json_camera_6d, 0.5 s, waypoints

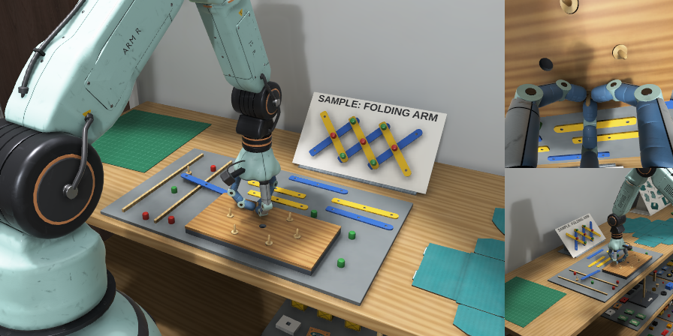R 11 89 1074, 1 88 47, -35 -44 83, 8, tips 0 -12 133, 10 6 133, -9 7 133. Base. Camera 618, -1 -88 -47
{"arm": {"position": [0.011, 0.089, 1.074], "rotation": [-0.937, 0.171, -0.305, -0.350, -0.435, 0.830], "gripper": 0.008, "thumb": [0.000, -0.012, 0.133], "index": [0.010, 0.006, 0.133], "middle": [-0.009, 0.007, 0.133]}, "base": [0.000, 0.000, 0.000]}

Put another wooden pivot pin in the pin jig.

{"arm": {"position": [0.010, 0.088, 1.073], "rotation": [-0.937, 0.172, -0.305, -0.350, -0.435, 0.830], "gripper": 0.013, "thumb": [0.000, -0.015, 0.133], "index": [0.013, 0.008, 0.133], "middle": [-0.013, 0.009, 0.133]}, "base": [0.000, 0.000, 0.000]}
